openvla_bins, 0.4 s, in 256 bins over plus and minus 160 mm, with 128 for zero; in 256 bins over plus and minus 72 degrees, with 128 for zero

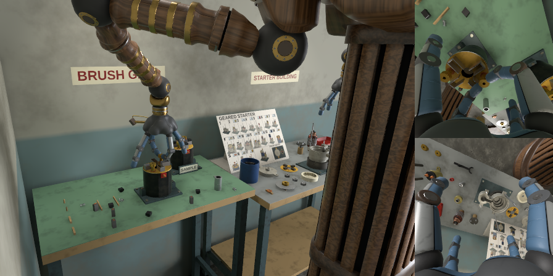R 692 -135 1500, -3 95 31, -99 2 -16, 195, tips 0 -110 179, 109 0 179, 0 109 179, -109 0 179. L -186 77 1161, -3 95 31, -67 -25 70, 19, tips 0 19 162, 121 0 175, 0 -19 162, -117 0 177. Base. Camera 1373, 3 -95 -31

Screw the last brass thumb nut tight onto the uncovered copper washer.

128 128 128 128 128 128 255 128 128 128 128 128 128 128 128 128 128 128 128 128 128 128 126 197 150 5 128 128 128 128 128 128 128 128 128 130 128 128 128 128 128
